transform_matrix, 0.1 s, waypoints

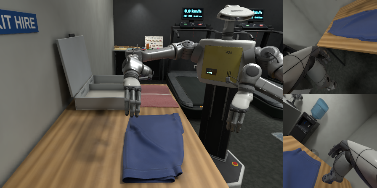R 827 -145 170, 37 20 -91, 70 58 42, 70, tips 12 8 134, 25 94 136, 7 93 135, -11 94 131. L 504 167 81, -10 0 -100, -99 2 10, 70, tips 12 -8 134, 25 -94 135, 7 -94 135, -11 -94 131. Base. Camera 1340 235 479, -78 -53 -34, -56 82 2
right matrix: -0.614 0.696 0.372 0.827 0.786 0.585 0.203 -0.145 -0.077 0.417 -0.906 0.170; gripper: 0.070; thumb: 0.012 0.008 0.134; index: 0.025 0.094 0.136; middle: 0.007 0.093 0.135; ring: -0.011 0.094 0.131
left matrix: -0.024 -0.995 -0.099 0.504 -1.000 0.024 0.004 0.167 -0.002 0.100 -0.995 0.081; gripper: 0.070; thumb: 0.012 -0.008 0.134; index: 0.025 -0.094 0.135; middle: 0.007 -0.094 0.135; ring: -0.011 -0.094 0.131
base: 0.000 0.000 0.000

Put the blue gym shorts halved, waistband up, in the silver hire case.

right matrix: -0.591 0.785 0.186 0.800 0.805 0.588 0.078 -0.176 -0.049 0.196 -0.979 0.156; gripper: 0.069; index: 0.025 0.093 0.135; ring: -0.011 0.093 0.131
left matrix: -0.024 -0.995 -0.100 0.504 -1.000 0.024 0.003 0.167 -0.001 0.100 -0.995 0.081; gripper: 0.069; thumb: 0.011 -0.008 0.134
base: 0.000 -0.001 0.001
